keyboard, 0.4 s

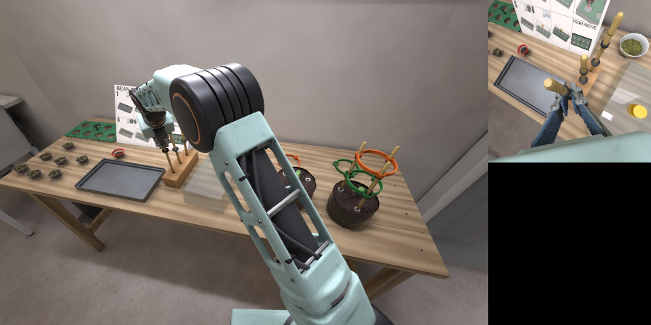R -310 479 613, -23 87 44, 88 0 47, 8. Base. Camera 690, 0 69 73, 100 0 0

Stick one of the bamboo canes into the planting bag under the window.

> r60 s1 x8
